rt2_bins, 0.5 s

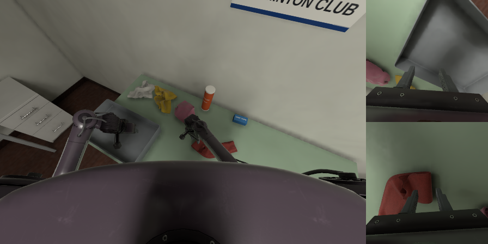R 402 -85 54, -18 -19 -97, 67 70 -26, 40. L 398 299 210, 26 0 -97, 0 100 0, 55. Base. Head 0 62. Camera 120 2 853, 47 0 -88, 0 -100 0

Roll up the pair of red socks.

0 125 125 107 121 133 127 162 128 128 128 128 128 128 128 128 128 128 128 128
